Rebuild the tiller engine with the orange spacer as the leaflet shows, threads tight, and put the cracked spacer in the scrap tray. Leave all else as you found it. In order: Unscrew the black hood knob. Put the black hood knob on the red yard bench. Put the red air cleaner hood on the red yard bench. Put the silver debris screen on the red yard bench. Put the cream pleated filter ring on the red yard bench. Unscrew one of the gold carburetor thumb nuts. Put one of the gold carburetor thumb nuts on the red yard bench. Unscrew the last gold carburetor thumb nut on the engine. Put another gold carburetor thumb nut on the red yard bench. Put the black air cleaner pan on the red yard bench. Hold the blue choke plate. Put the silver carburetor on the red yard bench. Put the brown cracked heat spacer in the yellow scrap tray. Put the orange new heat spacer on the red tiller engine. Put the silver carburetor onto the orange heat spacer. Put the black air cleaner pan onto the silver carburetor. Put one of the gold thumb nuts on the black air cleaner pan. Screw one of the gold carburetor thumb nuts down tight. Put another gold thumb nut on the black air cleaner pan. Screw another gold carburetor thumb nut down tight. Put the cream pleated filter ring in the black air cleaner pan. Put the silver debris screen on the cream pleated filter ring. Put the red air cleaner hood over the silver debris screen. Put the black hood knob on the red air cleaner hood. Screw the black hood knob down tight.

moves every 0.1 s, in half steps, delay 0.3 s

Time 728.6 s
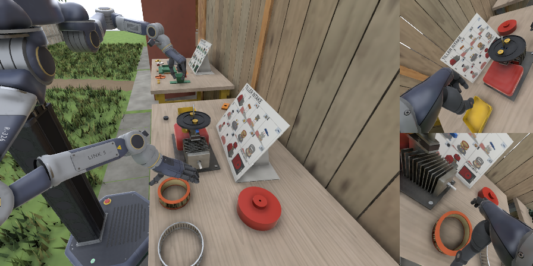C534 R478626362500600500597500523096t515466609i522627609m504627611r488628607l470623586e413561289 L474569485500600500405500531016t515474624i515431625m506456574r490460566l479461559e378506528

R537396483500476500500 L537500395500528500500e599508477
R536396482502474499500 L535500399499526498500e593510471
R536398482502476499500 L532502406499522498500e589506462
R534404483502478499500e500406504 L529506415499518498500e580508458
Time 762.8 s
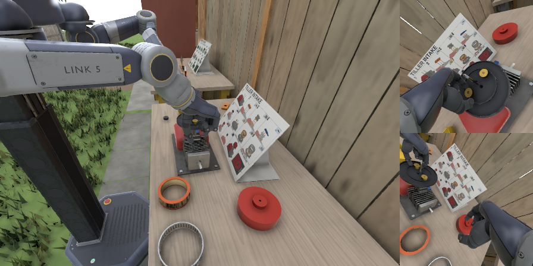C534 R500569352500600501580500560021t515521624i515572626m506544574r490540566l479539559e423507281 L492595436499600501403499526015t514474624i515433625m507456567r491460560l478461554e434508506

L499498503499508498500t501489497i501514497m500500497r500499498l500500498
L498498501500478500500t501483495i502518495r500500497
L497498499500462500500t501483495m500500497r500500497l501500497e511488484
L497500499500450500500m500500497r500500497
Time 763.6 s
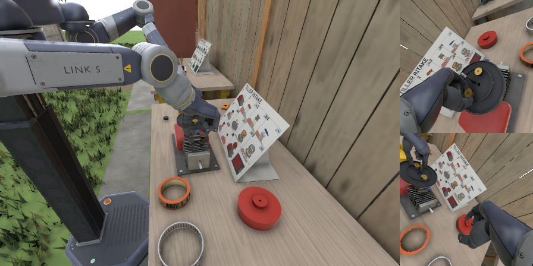C534 R500569352500600501580500560021t515521624i515572626m506544574r490540566l479539559e423507281 L492594436499600501408499538008t514469624i516436625m506457570r490460562l479461557e433502504

L501498502502386499500m500500497r500499497l500500498e560530416
L501498502502382499500
L499498503502390499500e545534414
L498498504501408502500t505482494i502513496m500499498r500499499l500499499
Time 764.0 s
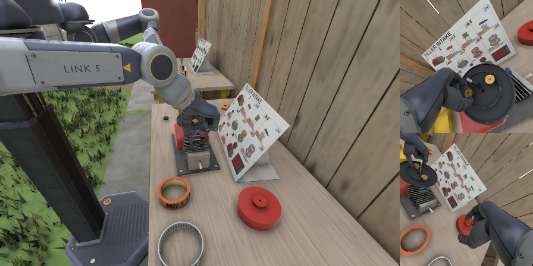C534 R500568352500600501580500560021t515521624i515572626m506544574r490540566l479539559e423507281 L492594436500600499404499472008t514469624i516437625m506457566r490459559l479460554e442510496

L498498504501438502500
L498498504500472500500
Lr500499499l500499499
hold
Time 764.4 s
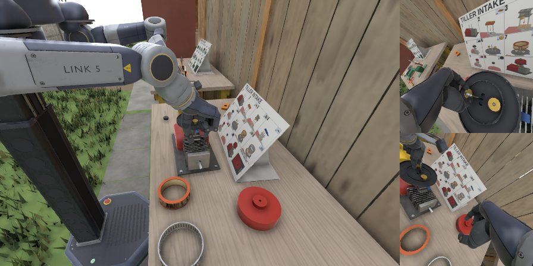C534 R500569352500600501580500560021t515521624i515572626m506544574r490540566l479539559e424507281 L492594436500600500453500412008t513470624i516437625m506456564r490458557l479460552e451517479

hold
L499498503500504500500t502491498i500507498
L500498504500510500500t499500500i500501500
L500498504500532500500t500502500i500499500e494484516
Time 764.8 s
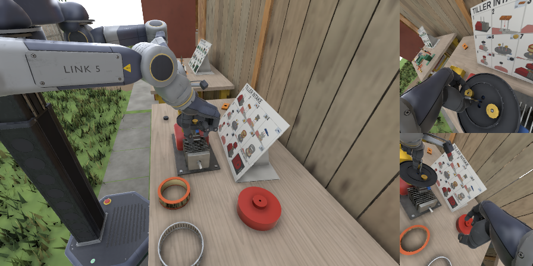C534 R500569352500600501580500560021t515521624i515572626m506544574r490540566l479539559e424507281 L492594436500600500464500407009t514470624i516437625m506455563r490457556l478459551e452518477

L499498503500558500500t500502500i500497500
L497500502498586501500t500502500i500496500e474468555
L497500502498608501500
L495498503500616500500t500500499i501500500e447466584
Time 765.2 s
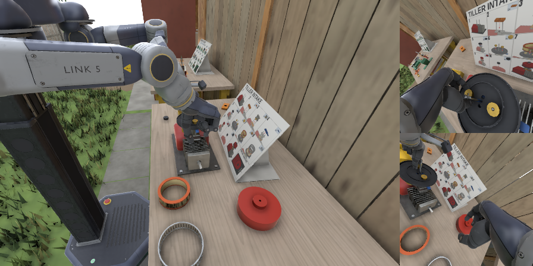C534 R500569352500600501580500560021t515521624i515572626m506544574r490540566l479539559e424507281 L493594436501600500454501411012t513473625i516436625m506456563r490457556l478459551e451517479

L494498502500616500500
L496500500500604500500t501501500i499500500m500501503r500502502l500501502e446472563
L496500500498590501500i499499500m500501505r500502503l501502504
L494500499498580501500t501496500i499503500m500501511r500502510l501502508e471460518
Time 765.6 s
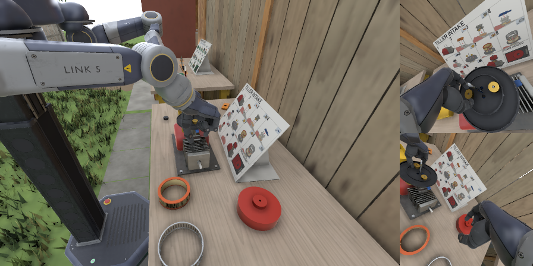C534 R500569352500600501580500560021t515521624i515572626m506544574r490540566l479539559e423507281 L493594436500600500406500466016t514475624i516433625m506456563r490457556l478459551e443509494

L497498499497564499500m500500509
L500496500497548499500t501495500i500499500
L500498500497540499500t500498499i500503499m500499501e495494503
L498498501499524498500t500494498i501508498m500500498r500500498l500500499
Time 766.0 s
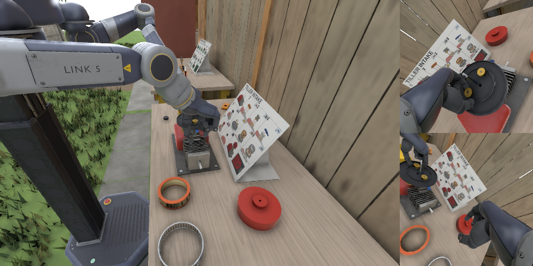C534 R500568352500600501580500560021t515521624i515572626m506544574r490540566l479539559e423507281 L492595436499600501407499536015t515474624i515433625m506457569r490460561l479461556e434502504

L498498501500492500500t501490497i502512497m500500497r500500497l501500497e501504502
L497498502500470500500m500500497r500500497e503508501
L496498500500462500500t500489497i501512497m500500497r500500497l501499497e500530512
L497498499500444500500m500500497r500500497e505558516
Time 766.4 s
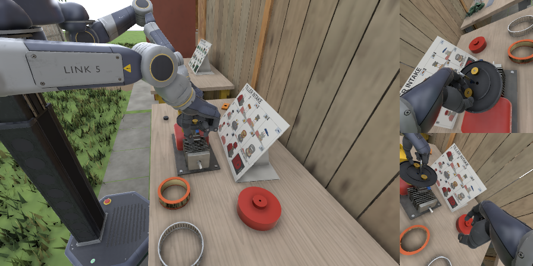C534 R500569352500600501580500560021t515521624i515572626m506544574r490540566l479539559e423507281 L492594436500600500421500561010t515471624i515434625m506456573r490460566l479461559e432499504

L498498501500422500500t502493498i501508498m500500497r500500497l500500498
L499498503501408497500m500500497r500500497l500500498e538546471
L499498503501396497500t503491498i501509498m500500497l500500498e555532441
L500498500500388500500t503488497i501510497m500500497r500499498l500499498
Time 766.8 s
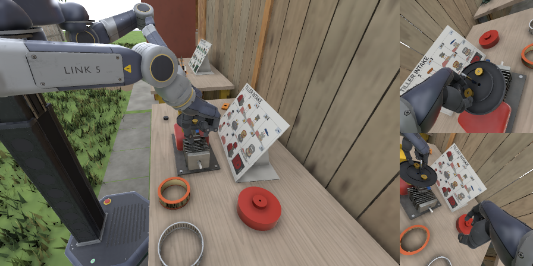C534 R500569352500600501580500560021t515521624i515572626m506544574r490540566l479539559e423507281 L492594436499600500406499534009t514470623i515436625m507456569r490460561l479460555e433505505

L500498500500382500500t503486496i501511496m500500497r499499498l500499498e560536409
L500498500502386499500t502489497i501508498m500500499r500500499l500500499
L498498501503402501500t501497499i500501500m500500501r500501501l500501501e537530421
L498498501501432502500t501501500i500498500m500500502
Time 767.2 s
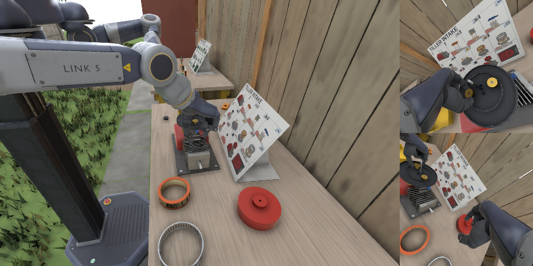C534 R500568352500600500580500560021t515521624i515572626m506544574r490540566l479539559e423507281 L493594436500600499409500460009t514471624i516437625m507456565r491460558l479460553e443515495

L498498501500492500500t501502500i500497500
L498498501500552500500t501502500i500497500e488480529
L498498504500592500500t501502500
L495500503501610502500e457466580
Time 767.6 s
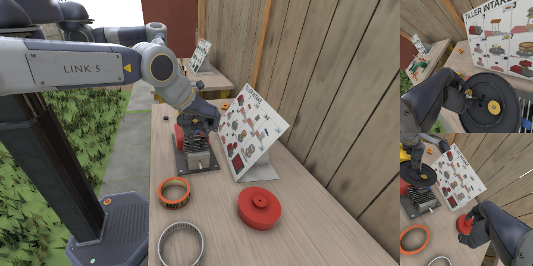C534 R500569351500600501580500560021t515521624i515572626m506544574r490540566l479539559e424506281 L493594436500600500457500410011t513472624i516436625m507456565r490460558l479460553e451521480

L494500502501616502500e445464585
L496500500498616501500e437466583
L498498501498602501500i500498500m500500504r500500503l500500502
L496498500498588501500t500501500m500500506r500500504e456468543
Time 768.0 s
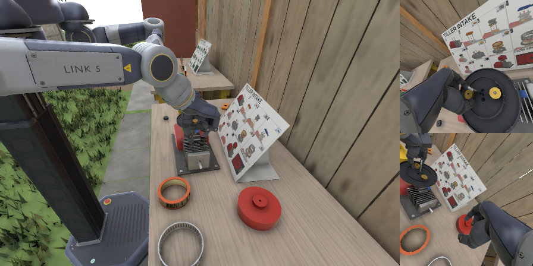C534 R500569352500600501580500560021t515521624i515572626m506544574r490540566l479539559e423507281 L493594436500600501414500449015t515475624i516434625m507456566r490460559l478460553e445515492

L497498499497578499500t500496501i499503501m499500507r500499507l500501506
L498498501497562499500i499503501e485456503
L499498503499548498500t500496500i500505500e499458487
L501498502499542498500i501504499m500500501e497492499
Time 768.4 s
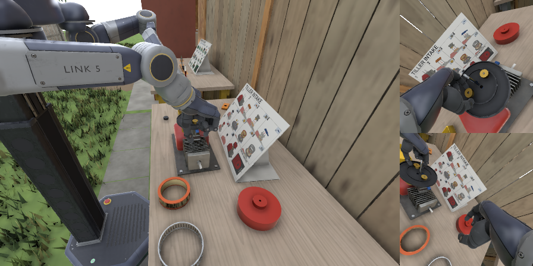C534 R500569352500600501580500560021t515521624i515572626m506544574r490540566l479539559e423507281 L492594436499600501403499523016t515475624i516432625m507457570r490460561l478460555e434508505

L500498500497516499500t501493498i502509497m500500499r500500498l501499499e497510507
L496498500498482501500t501487496i502514495m500500497r500500497l501499497
L496498500500462500500t501484495i502516495
L494498499502450499500t502486495m500500497r500500497l501500497
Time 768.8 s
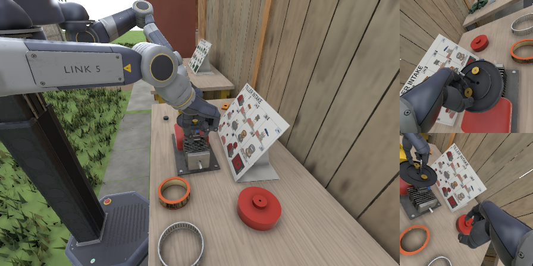C534 R500569352500600501580500560021t515521624i515572626m506544574r490540566l479539559e423507281 L493594436500600501420499560011t515471624i515434626m506457574r490459566l478461560e432502505

L497498499500436500500t503486496i502516495m500500497r499500497
L498496501499424498500m500500497l500500498e527540483
L498496501501412497500m500500497r500500497l500500498
L500498500502396499500e555532438
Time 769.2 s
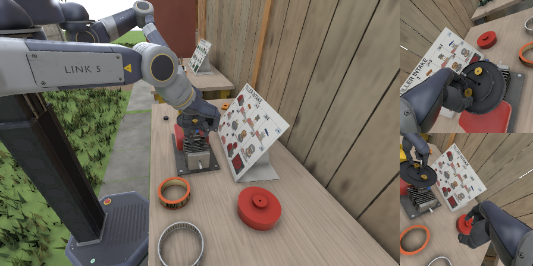C534 R500569352500600501580500560021t515521624i515572626m506544574r490540566l479539559e423507281 L492594436499600501408499540007t514468623i516436625m506457571r491460563l479460556e433502504

L500498500500384500500m500500497r500499497l500499498e562526415
L500496500502380499500
L500496500502390499500t503484495i502514496m500500497r500499498l500499498e546540416
L499498503503408501500
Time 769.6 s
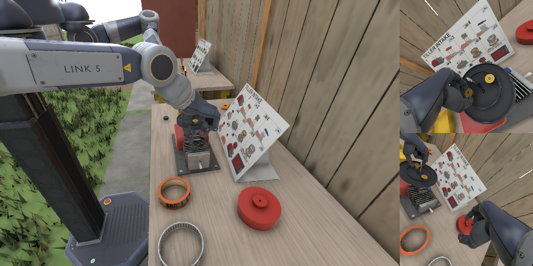C534 R500568352500600500580500560021t515521624i515572626m506544574r490540566l479539559e423507281 L492594436500600499403499474008t515470624i516437625m506456567r490460559l479460554e441510497

L499498503501436502500e519520452
L499498503500468500500t506485496i502512496m500498499r499499499l500499499
Lt506487496i502510496
Lt505488497i501509497r500499499
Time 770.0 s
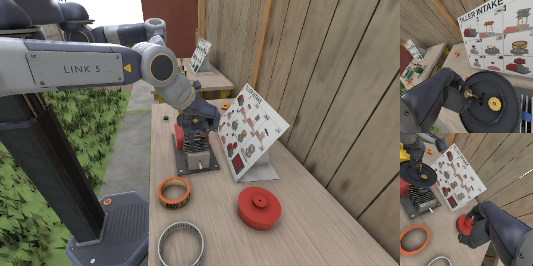C534 R500569352500600501580500560021t515521624i515572626m506544574r490540566l479539559e423507281 L492594436500600500452500412008t513470624i515438625m506456564r490459557l478459551e451518480

Lt505487496
Lt502492498i500505499
L499496503500504500500t500499500i501501500
L499496503500518500500t500501500i501499500
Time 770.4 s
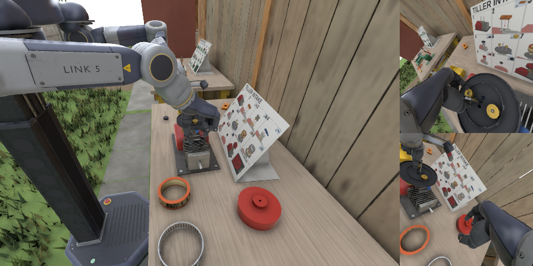C534 R500568352500600501580500560021t515521624i515572626m506544574r490540566l479539559e423507281 L492594436500600500464500407010t514471624i516438625m506455563r490458556l478458551e452519478

L499498503500542500500t500503500i500498500r499500500
L499498503500570500500t500503500i500497500e480474546
L498498501500596500500
L497498502500612500500e454464580
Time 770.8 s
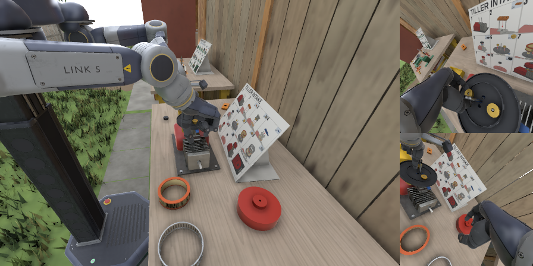C534 R500569352500600501580500560021t515521624i515572626m506544574r490540566l479539559e423507281 L492594436500600500459500409012t513472624i516436625m506455563r490458556l478458551e451518479

L494500502500618500500m500500501r500500501l500500501e442464587
L494500502500612500500t501501500i500499500m500501505r500500503l500500503e442470576
L496498500500598500500i499498500m500502507r500501503l500501503
L496500500498586501500m500502508r500502506l501501504e461464535
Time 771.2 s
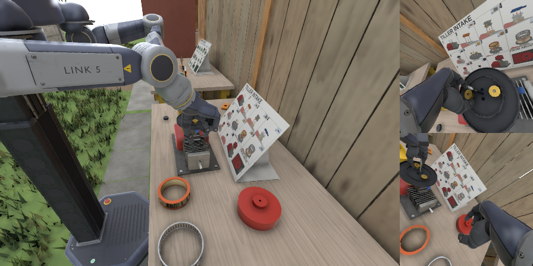C534 R500569352500600501580500560021t515521624i515572626m506544574r490540566l479539559e423507281 L493594436500600500411500454016t514475624i516433625m506455563r490458556l478458551e444512492

L498500501497572499500t501495500i500504500m500501507r500502508l501502507
L501496502497556499500i500505500
L498496501497544499500t500495500i500505500m500499502
L498498501499536498500t500498499i500503499
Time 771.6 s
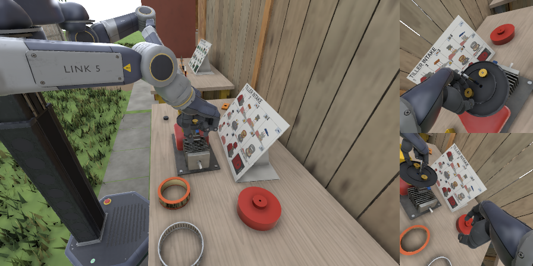C534 R500569352500600501580500560021t515521624i515572626m506544574r490540566l479539559e423507281 L492594436499600501404499528017t514476624i515431625m506457570r490459560l478459554e434505504

L498500501500510500500t501493498i501508497m500500498r500499498l500500498e499510506
L496500500500478500500t501488497i502513496m500500497r500500497l501500497e503508501
L496498500500462500500t501487496i502514496m500500497e503522505
L497498499500448500500t501487496i502515496m500500497r500500497l501499497e504554514
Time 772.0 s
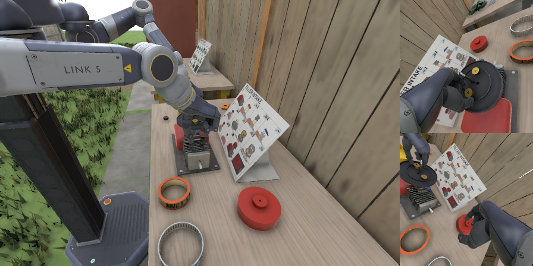C534 R500569352500600501580500560021t515521624i515572626m506544574r490540566l479539559e423507281 L493594436500600500420500560011t515471624i515434626m506457574r490460566l478461560e432500505

L497498499500428500500t502487496i502515495m500500497r500500497
L498498501501414497500t503487496m500500497r500500497l500500498
L500498500501400497500m500500497r500500497l500500498e552538448
L500498500502388499500m500500497l500500498
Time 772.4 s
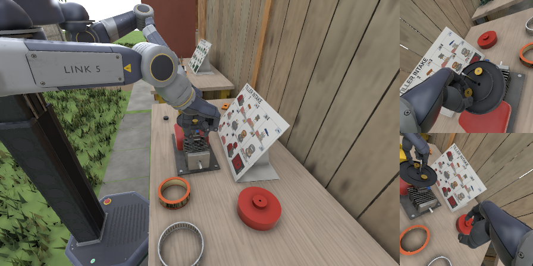C534 R500569352500600501580500560021t515521624i515572626m506544574r490540566l479539559e423507281 L492594436499600500408499538008t514469623i515436625m507456570r490460563l479460557e432506507

L501498502502382499500i502513496m500500497r500499497l500499498e562532412
L499498503502382499500t504487496i502510497e555524405
L498496501502396499500t502494499i501504499m500500501r500500499e541518416
L498496501503418501500t501500500i500499500r500501502l500501501
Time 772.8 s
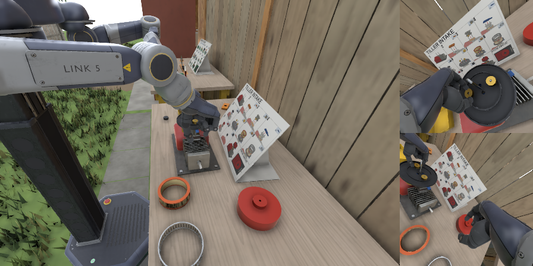C534 R500568352500600500580500560021t515521624i515572626m506544574r490540566l479539559e423507281 L492594436500600499406499466009t514470624i515437624m507456566r490460559l479460554e442516497

L499498503503474501500t500502500i499498500
L498498504500536500500t501502500i500497500e491482523
L498498504500580500500i500498500
L497498502500606500500i500499500e460462575
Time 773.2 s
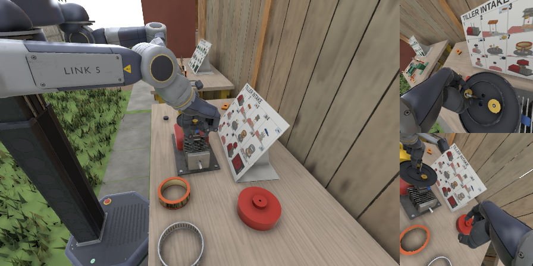C534 R500569352500600501580500560021t515521624i515572626m506544574r490540566l479539559e423507281 L493594436500600500456500410010t513472624i516437625m507456566r490460558l478459553e451521480

L497498502500616500500
L497498502500618500500e438468585
L496500500500608500500
L496500500500596500500t500501500i500499500m500500502r500500502l501500502e454468546
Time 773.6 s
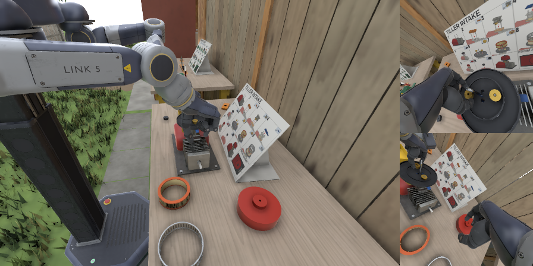C534 R500569352500600501580500560021t515521624i515572626m506544574r490540566l479539559e423507281 L493594436500600500418500443014t514474624i516434625m507456566r490460560l478460554e446516491

L496500500498586501500t501496501i500502501m499500508r500499506l501501506e470448519
L497498499497568499500i500498501
L500496500499550498500t501498500i500499500
L501496502499542498500t501494498i500507498m500500501
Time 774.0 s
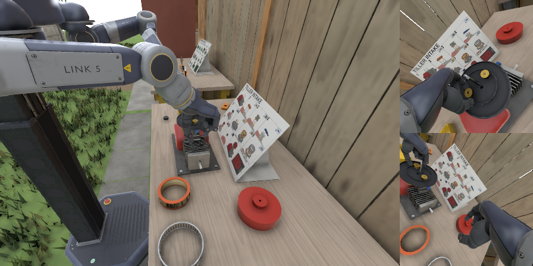C534 R500568352500600501580500560021t515521624i515572626m506544574r490540566l479539559e423507281 L492594436499600501402499520014t514474624i515433625m507456567r490460560l478460554e434509505

L499498503497518499500t501489497i501514497m500500497r500500498l500500498
L498498501498484501500t501483495i502518495r500500497e501508502
L497498499500464500500m500500497r500500497l501500497
L497500499502454499500m500500497r500500497
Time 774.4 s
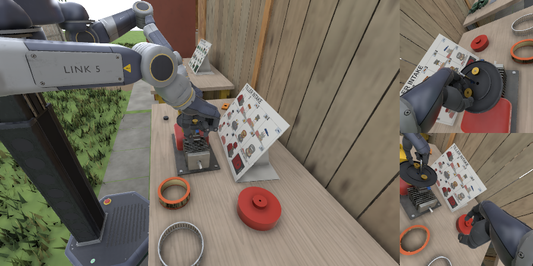C534 R500569352500600501580500560021t515521624i515572626m506544574r490540566l479539559e423507281 L492594436500600501420499559010t515470624i515433625m506456574r490459566l479461559e432502506

L498500501502438499500m500500497r500500497l501499498
L499498503499424498500t503484495m500500497r500500497l500500498e525538484
L499498503499412498500m500500497r500500497l500500498
L499498503500398500500e556530435
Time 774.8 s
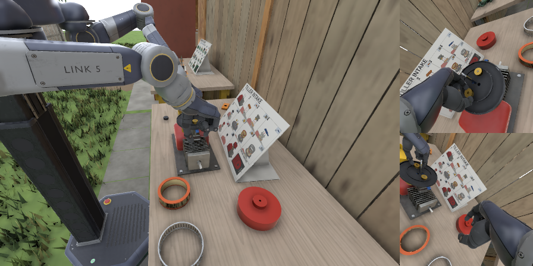C534 R500569352500600501580500560021t515521624i515572626m506544574r490540566l479539559e423507281 L492594436499600501409499541008t514469624i515436625m506457570r490460562l479461556e433504505

L501498502500386500500m500500497r500499497l500499498
L501498502502382499500e559534407
L499498503502388499500t503483495i502513496m500499498l500499498
L499498503500406500500e533528426
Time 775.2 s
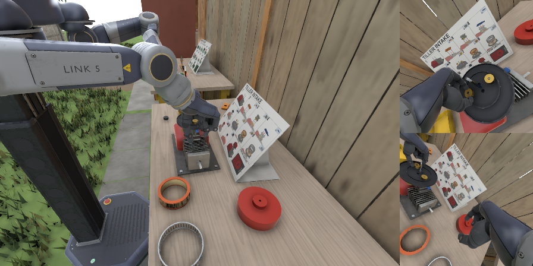C534 R500568352500600500580500560021t515521624i515572626m506544574r490540566l479539559e423507281 L492594436500600499403499476008t515469624i515437625m506456566r490460559l479461554e441512498

L498498504501432502500t504484495i502511496m500499499r499499499l500499499
L498498504501466502500i502511497
L498500504500490500500t504485496r500498499
L499498503500498500500t504482494i502513496
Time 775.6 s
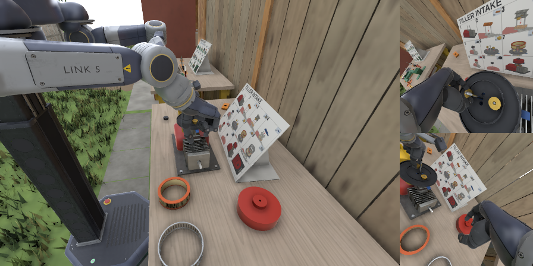C534 R500569352500600501580500560021t515521624i515572626m506544574r490540566l479539559e424507281 L492594436501600500450500413009t513470624i515437625m506456563r490459557l478459551e450519481

Lt504484495r500499500
Li501512496
Lt503491498i501507498
L499500503500504500500t500498500i500501500
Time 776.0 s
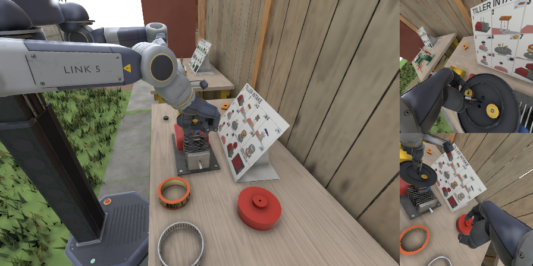C534 R500568352500600501580500560021t515521624i515572626m506544574r490540566l479539559e423507281 L492594436500600500464500407009t514470624i516437625m506455563r490457556l478459551e452521478

L499500503500516500500t500501500i500499500
L499500503498540501500t500502500i500497500
L499500503498566501500t500503500i500496500e482474545
L498500504500594500500
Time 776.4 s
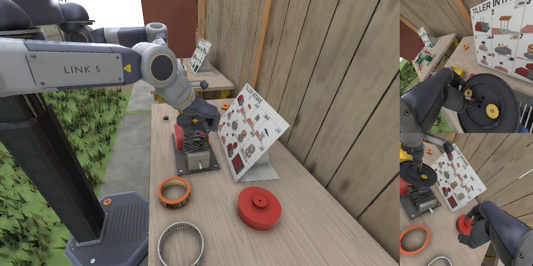C534 R500569352500600501580500560021t515521624i515572626m506544574r490540566l479539559e423507281 L492594436500600501463501407010t514471624i516437625m506455563r490457556l478459551e452521478

L495498503500612500500t500502499i500499500e453464585
L494498502498618501500e442464587
L496498500498614501500i500499500m500501504r500502503l500500502
L496500500499600498500t501500500m500500506r500501504l500501503e447470558
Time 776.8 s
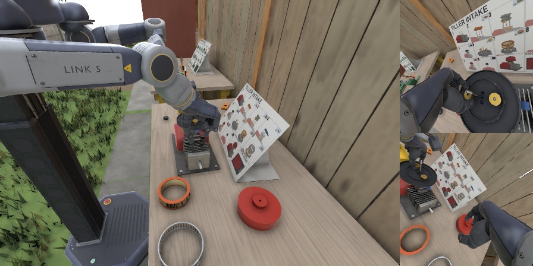C534 R500569352500600501580500560021t515521624i515572626m506544574r490540566l479539559e423507281 L493594436500600500425500434016t514475625i516433625m506455563r490457556l478459551e447516488

L496500500499588498500m500500506r500503504l501502506
L497498499498576501500t501496501i500504500m500501508r500502508l501502507
L498496501498558501500m500501506r500501506
L498496501497546499500t500496500i499504500
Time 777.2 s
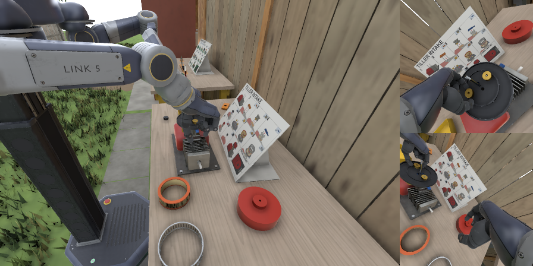C534 R500569352500600501580500560021t515521624i515572626m506544574r490540566l479539559e423507281 L493594436500600501401500511017t514476624i516432625m506456567r490458558l478459553e436509504

L500498500497536499500t500498499i500502499
L498498501499506498500t501494498i501507498m500500499r500500499l500500499
L497498502500476500500t501488497i502512497m500500497r500500497l501500497
L497498499500462500500t501490497i502510497e510490486
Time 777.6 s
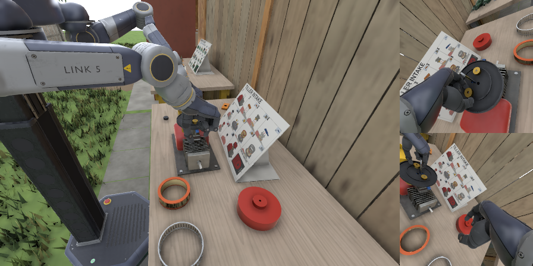C534 R500569352500600501580500560021t515521624i515572626m506544574r490540566l479539559e423507281 L492594436499600501417499555012t515472625i515433626m506457574r490460566l479461560e432502506

L497500499500450500500t501491498i502511497m500500497r500500497l501500497
L497498499499434498500t501495499i500506499m500500497r500500497e519534493
L498496501499422498500t502494499i500507499m500500497l500500498
L500496500500408500500t503492498i500509498m500500497r500500497l500500498e544530457
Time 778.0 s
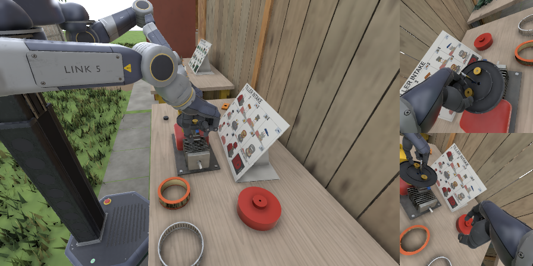C534 R500569352500600501580500560021t515521624i515572626m506544574r490540566l479539559e423507281 L493594436499600500412499547009t515469624i516435625m506457572r490460563l479461557e433500504

L500494500500392500500t503489497i501510497m500500497l500499498e557524430
L500492500502384499500t503487496i501510496m500500497r500499497l500499498
L500492500502382499500t504485495i502511496m500500497l500499498e554532413
L497490499502392499500t504482494i502512496l500499498e542528421
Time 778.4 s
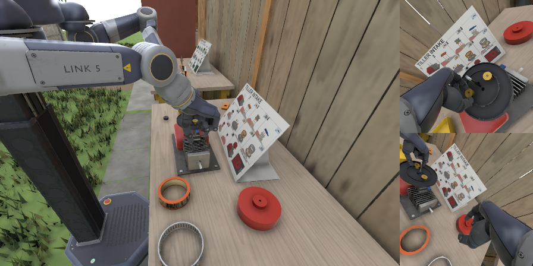C534 R500569352500600500580500560021t515521624i515572626m506544574r490540566l479539559e423507281 L493594436499600499400499491009t514471624i516437625m507457568r490460560l479461555e439507500

L497488499501410502500t504482495m500499498r500499499e531526433
L498494501501442502500t504483495l500499499e518518455
L497498502501476502500m500499499r499499499
Lt503487497i501511497r499499499
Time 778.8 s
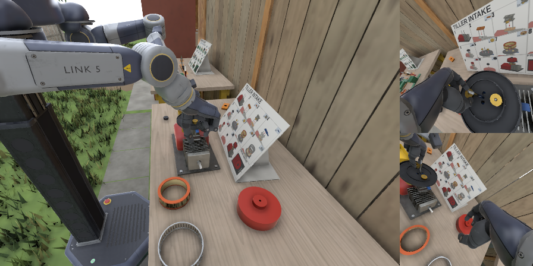C534 R500568352500600501580500560021t515521624i515572626m506544574r490540566l479539559e423507281 L493593436501600499441500419009t514471624i516438624m507457564r490459557l478459552e449514482

Lt503485496i502512496r499498499
Lt502491498i501506498
L499492503t501494499i500504499r500499500
L499480503
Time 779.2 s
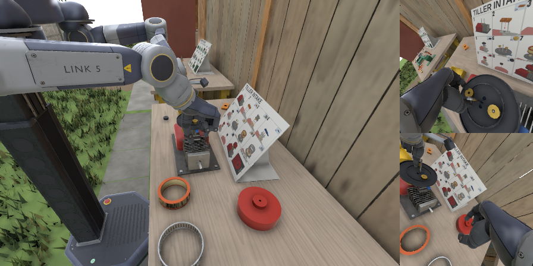C534 R500569352500600501580500560021t515521624i515572626m506544574r490540566l479539559e424506281 L492592436500600500464500407009t515470624i515437625m507455563r490458556l478458551e452516477

L499462503t502492498i501505499
L496444500t502494498
L496434500t501493498i501507498m500500501e493466504
L497430502e492460503
